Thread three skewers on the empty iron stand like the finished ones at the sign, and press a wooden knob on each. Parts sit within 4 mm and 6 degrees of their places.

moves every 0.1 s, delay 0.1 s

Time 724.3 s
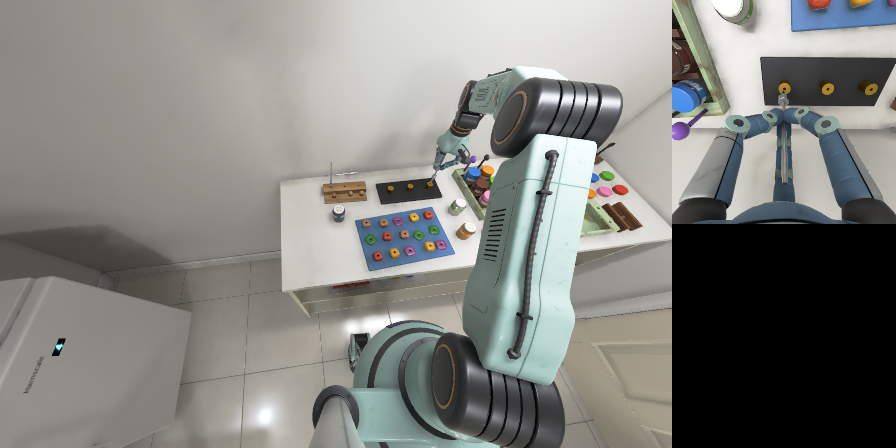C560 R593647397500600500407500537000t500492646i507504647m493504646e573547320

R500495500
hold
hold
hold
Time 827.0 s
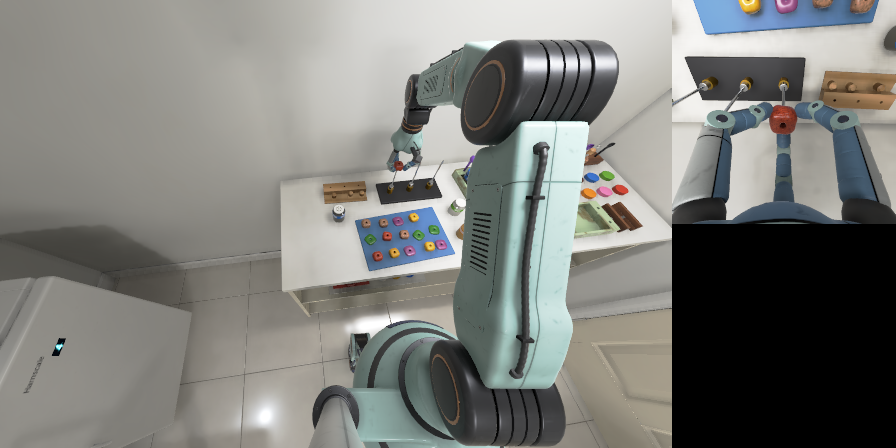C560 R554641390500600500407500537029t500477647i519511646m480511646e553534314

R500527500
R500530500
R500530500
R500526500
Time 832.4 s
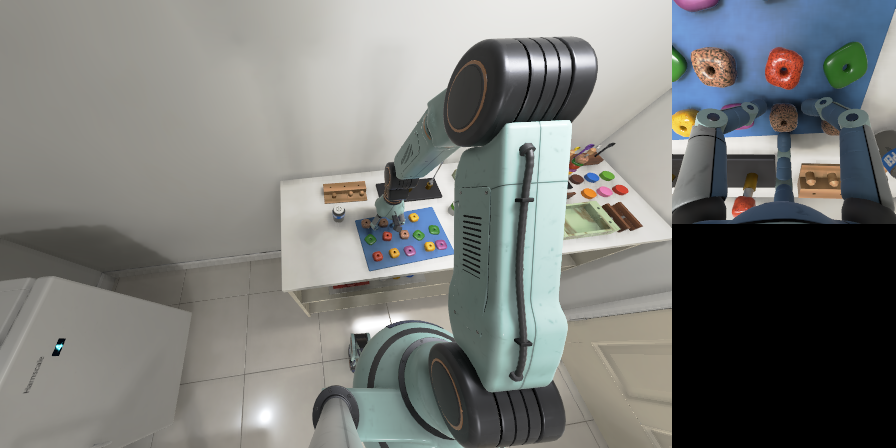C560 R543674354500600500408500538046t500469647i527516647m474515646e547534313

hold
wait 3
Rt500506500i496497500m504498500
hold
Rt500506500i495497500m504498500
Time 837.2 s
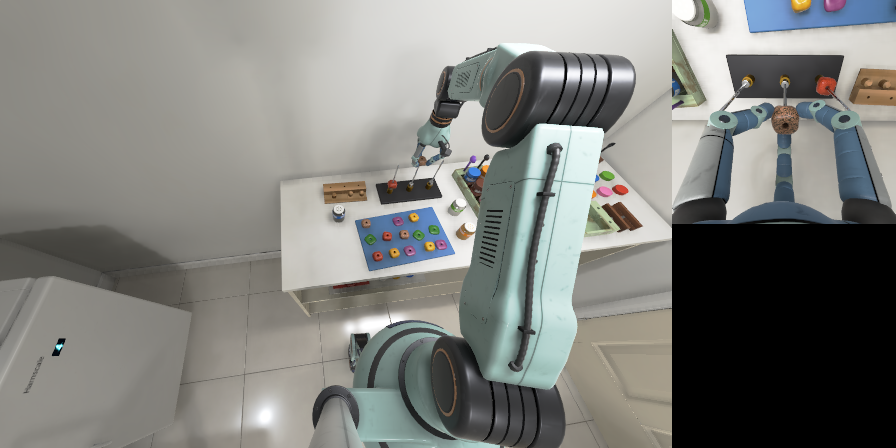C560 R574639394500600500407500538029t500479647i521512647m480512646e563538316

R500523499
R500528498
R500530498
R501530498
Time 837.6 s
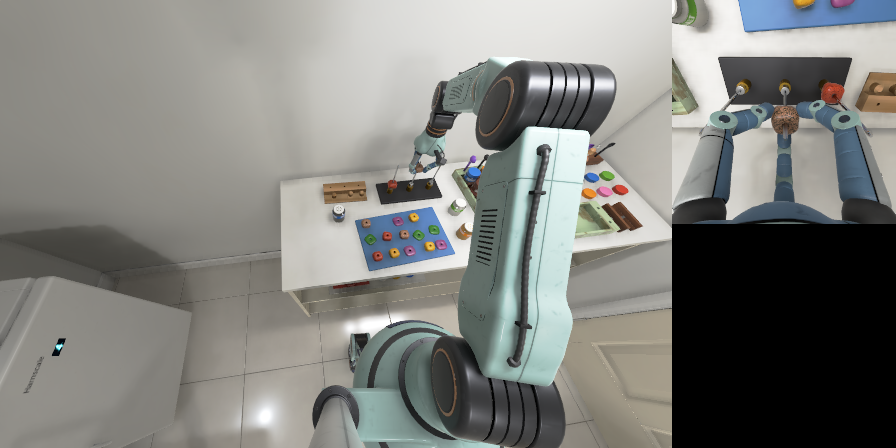C560 R574648394500600499407500538029t500479647i521512647m480512646e563542319

R501525499
R500520499
R500513499
R500508499
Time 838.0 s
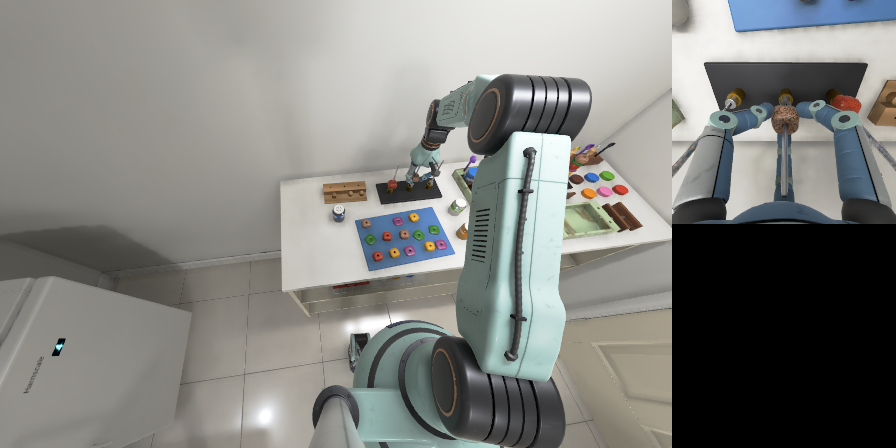C560 R574659393500600500407500538029t500479647i521512647m480512646e564547322

hold
hold
hold
Rt500502499i497498499m502499499
Rt500499500i499500500m501500500
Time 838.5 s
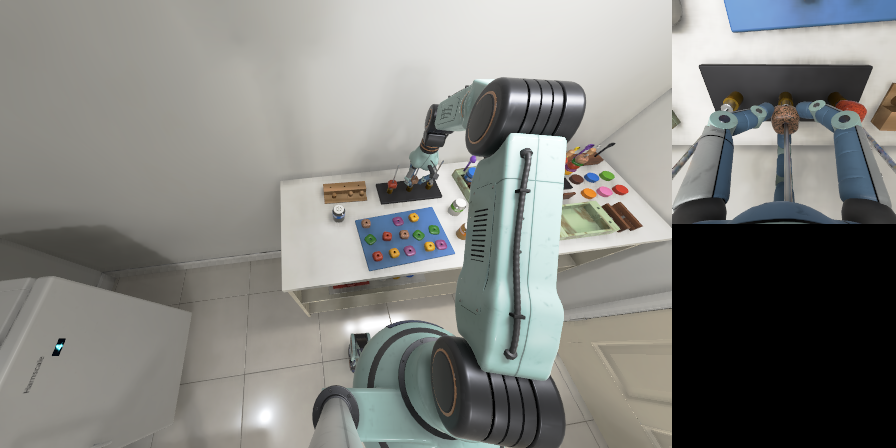C560 R574661393500600500407500538029t500479647i521512647m480512646e564548323

Rt500498500i502501500m498501500
Rt500496500i504502500m496502500
Rt500490499i507504499m492505500
Rt500492499m494503500
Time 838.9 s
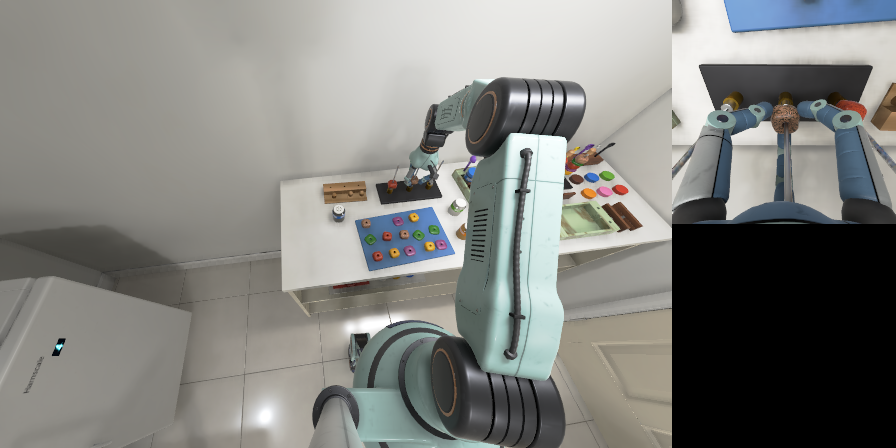C560 R574661393500600500407500538034t500476647i523513647m479513646e564548323

Ri503501500
Rt500499500
hold
hold
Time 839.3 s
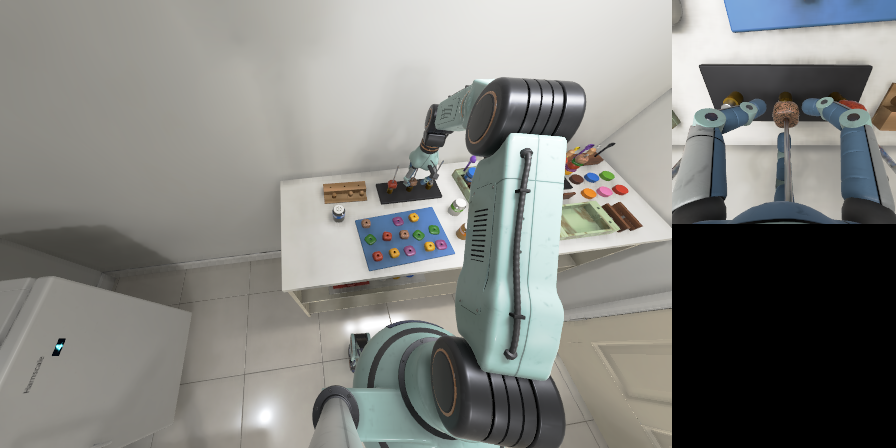C560 R574661393500600500407500538047t500468646i527516647m473516646e564548323

R500495500
R500486500
R500475499
R500466497
R500458496500501500500
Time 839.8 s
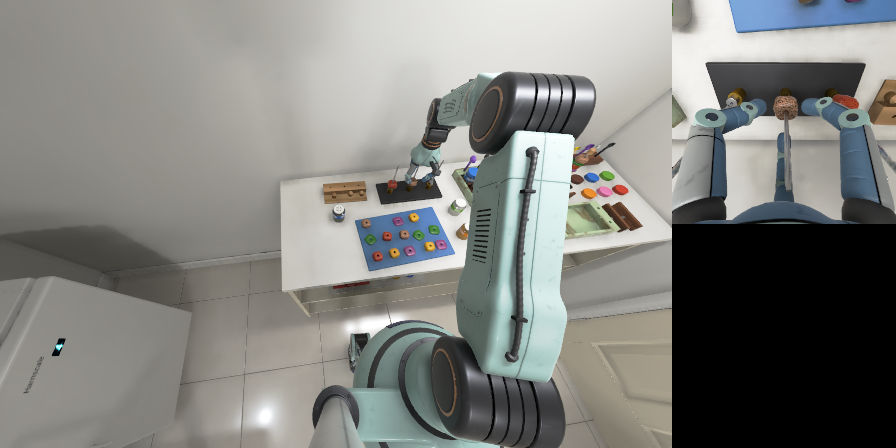C560 R574655393500600500407500538047t500469646i527516647m473516646e564545321

R501451495500502500500
R502454487499503500500
R503464474499503500500
R504485462500503500500
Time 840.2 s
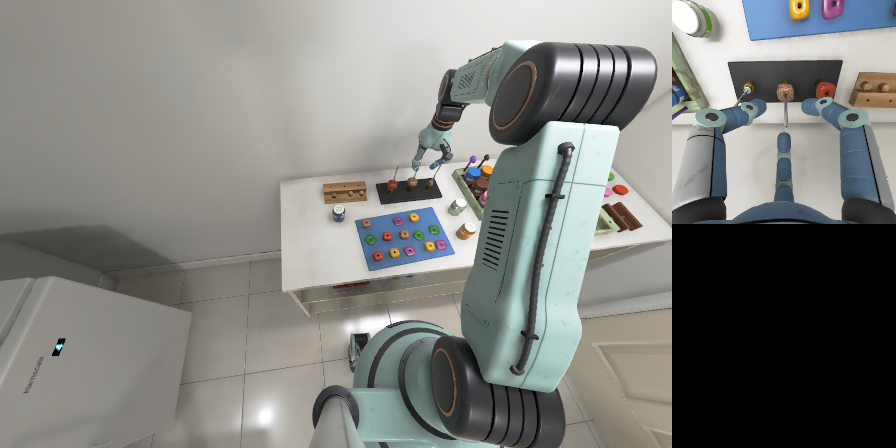C560 R574636390500600500408500540047t500469646i527516647m473516646e563534313

R506508456500503500500
R506525455499503500500
R505531456499503500500
R505531456500503500500
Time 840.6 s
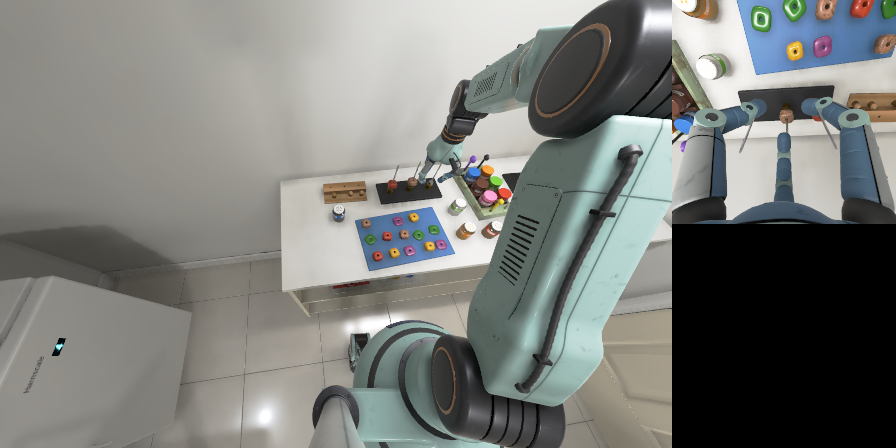C560 R577637372500600500410500544047t500469647i527516647m473516646e563523303

R505530456500502500500
R505531456499502500500
R506532456499503500500
R505530459500503500500
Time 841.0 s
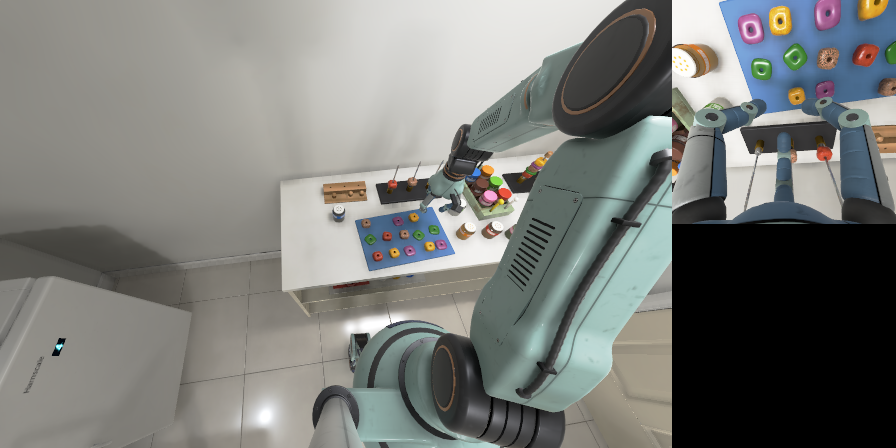C560 R579650353500600500412500547047t500469647i527516647m473516646e565520299

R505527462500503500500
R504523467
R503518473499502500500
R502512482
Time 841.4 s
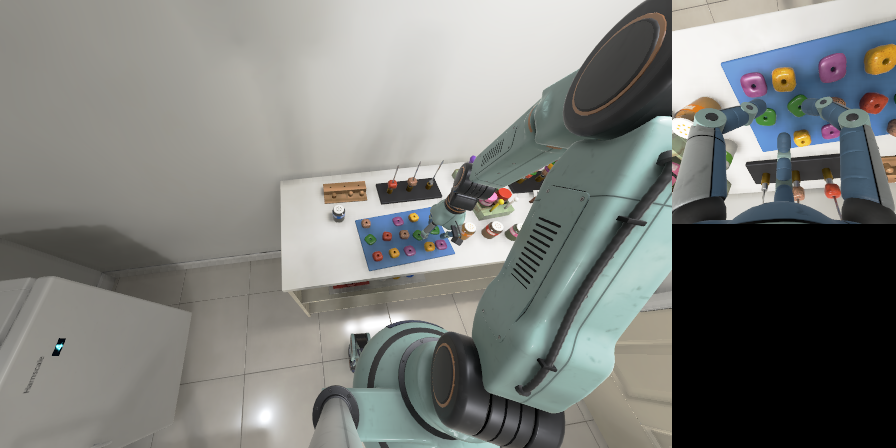C560 R581662336500600500414500551047t500469647i527516647m473516646e569521299

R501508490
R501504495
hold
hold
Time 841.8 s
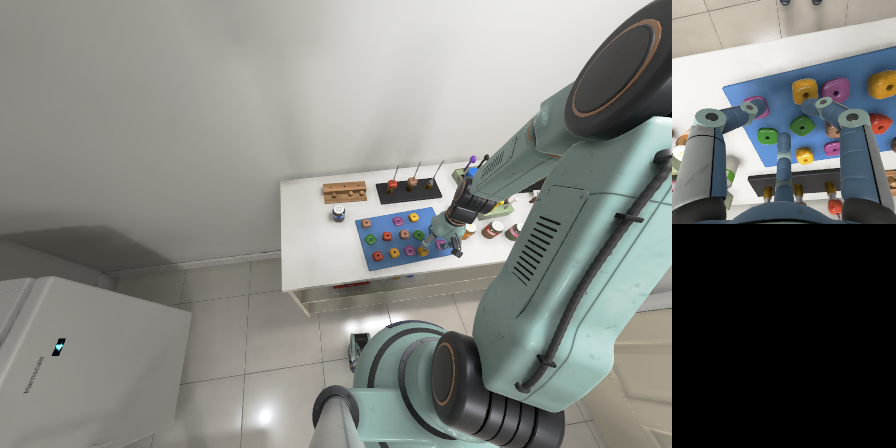C560 R582666331500600500415500552047t500469647i527516647m473516646e570523300

R500500500
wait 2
R500493496
R500486492
R499478487
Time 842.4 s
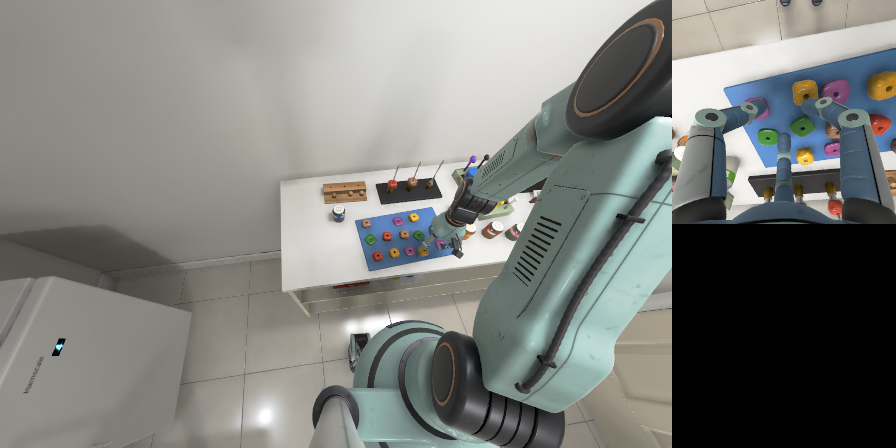C560 R582665330500600500415500552047t500469647i527516647m473516646e570522299

R499474484
R500475485
R500481489
R500488493
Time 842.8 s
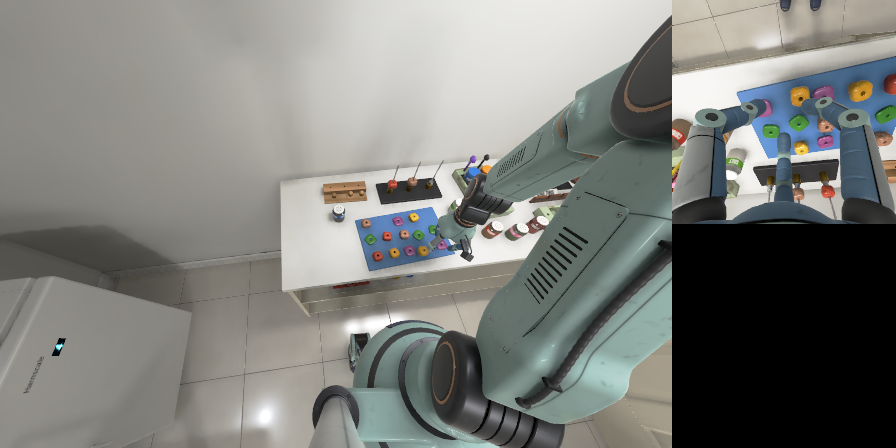C560 R581655324500600500415500552047t500469647i527516647m473516646e567514289

R500493496
hold
hold
hold
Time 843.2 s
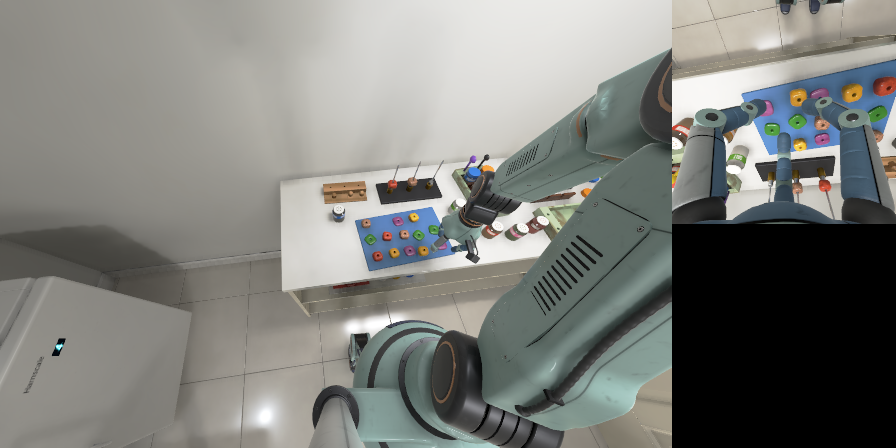C560 R581651322500600500415500552047t500469647i527516647m473516646e566511284

R500500500
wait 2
R497507501500498500500
R494514503500495500500
R490522506500491500500
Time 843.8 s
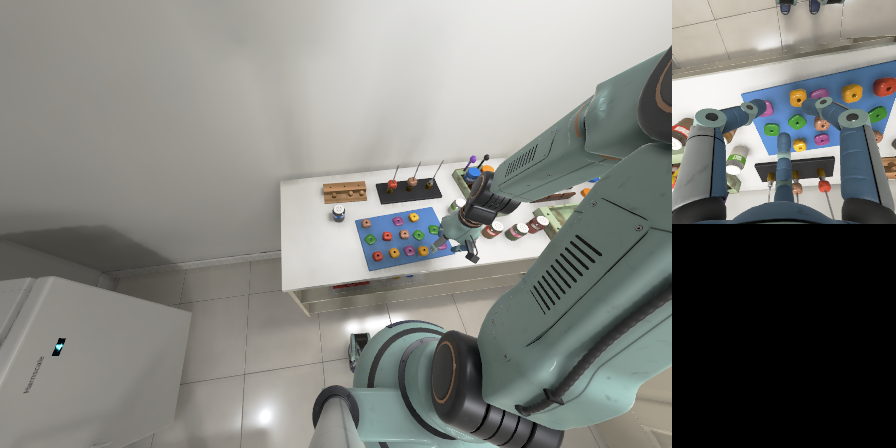C560 R581652322500600500414500551047t500469647i527516647m473516646e566512286

R488526507501489500500
R489525506501490500500
R492520504501492500500
R495513503500495500500
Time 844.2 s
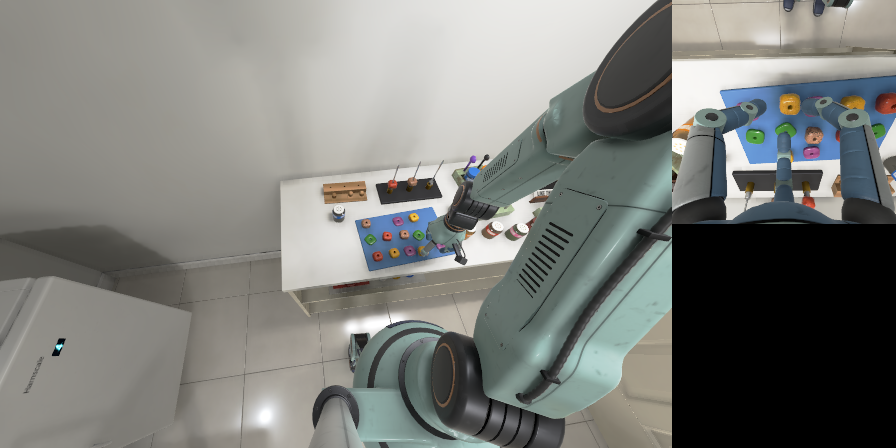C560 R576662324500600500408500539047t500469647i527516647m473516646e567518295

R497507502500497500500
hold
hold
hold
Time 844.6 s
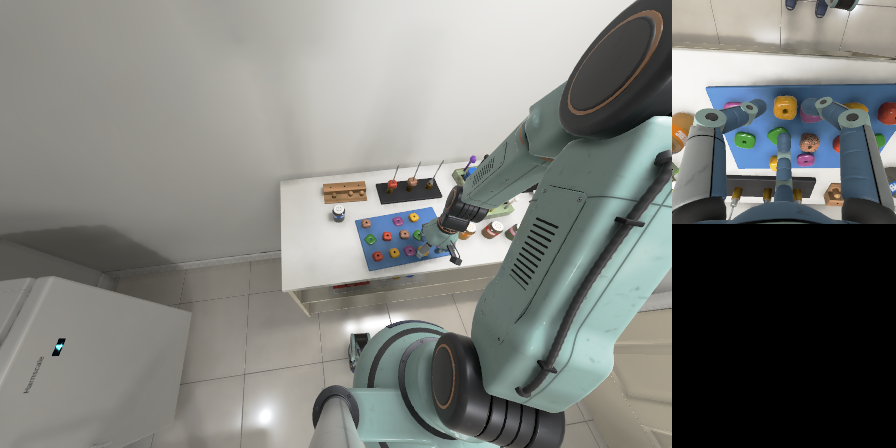C560 R575666325500600500406500533047t500469647i527516647m473516646e567521299

hold
hold
R499505501500498500500
R498511502500497500500
R498517502500496500500
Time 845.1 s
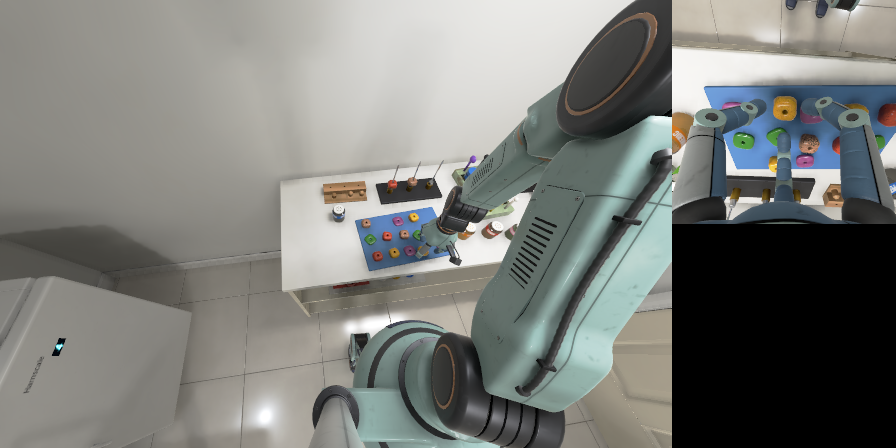C560 R575668326500600500405500532047t500469647i527516647m473516646e567521300

R499518501500497500500
R500514500500498500500
R500508500
hold
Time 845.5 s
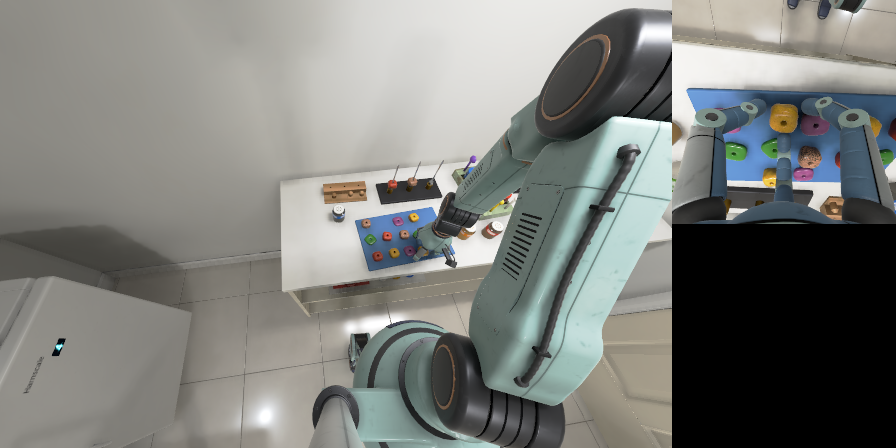C560 R574674326500600500404500528047t500469647i527516647m473516646e568527305

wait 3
Ri499500500
hold
hold
Rt500505500i495498500m503498500
hold
Rt500505500i495497500m503498500
